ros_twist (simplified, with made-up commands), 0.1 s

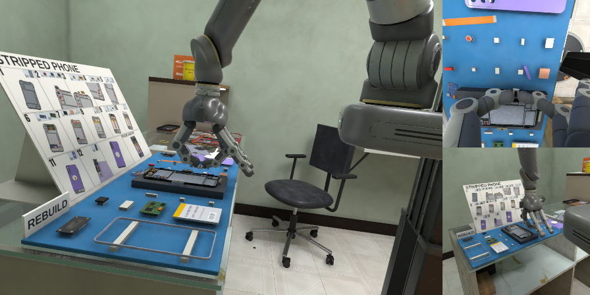R 472 129 43, 0 0 -100, -96 -26 0, 5, tips 0 -16 158, 30 121 160, 0 13 160, -30 122 159. Base. Camera 192 749 240, 34 -92 -21, -93 -37 10

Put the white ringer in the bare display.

twist: {linear: {x: -0.128, y: 0.060, z: 0.003}, angular: {x: 0.01, y: -0.02, z: 0.00}}
gripper: {position: 0.004}
thumb: {thumb_x: 0.000, thumb_y: 0.000, thumb_z: 0.000}
index: {index_x: 0.000, index_y: 0.000, index_z: 0.000}
middle: {middle_x: 0.000, middle_y: 0.000, middle_z: 0.000}
ring: {ring_x: 0.000, ring_y: 0.000, ring_z: 0.000}
cmd_vel: {linear: {x: 0.000, y: 0.000}, angular: {z: 0.00}}
